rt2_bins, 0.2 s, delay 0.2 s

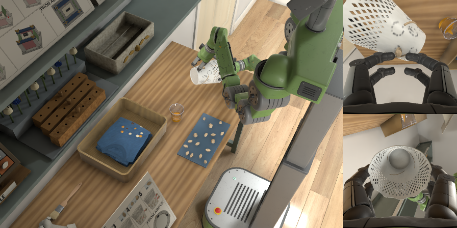R 437 -246 161, 57 81 14, -80 51 32, 112, tips 19 -65 147, 18 63 147, -18 63 147, -18 -63 147. L 501 -184 230, 33 -6 -94, 13 99 -2, 20, tips 18 18 131, 18 -18 131, -18 -17 131, -18 18 130. Base. Camera -22 1138 1606, 28 -55 -78, -87 -49 3

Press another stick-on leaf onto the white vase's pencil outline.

0 128 128 128 128 128 128 59 128 128 128 128 128 128 128 128 128 128 128 128 128 130 128 128 128 128 214 128 128 128 128 128 128 128 128 128 128 128 128 128 128 128
